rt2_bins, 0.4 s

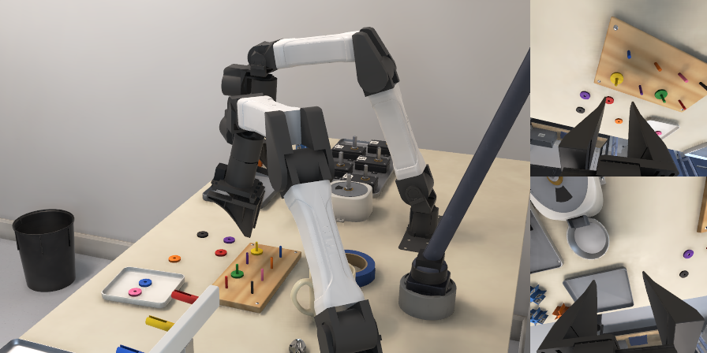R 398 -296 122, 4 2 -100, 2 100 2, 75. L 364 -45 75, 23 4 -97, -18 98 0, 40. Camera -148 1164 712, 34 -86 -37, -93 -37 -1

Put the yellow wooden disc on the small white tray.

0 128 128 128 128 128 128 0 121 119 111 129 128 128 119
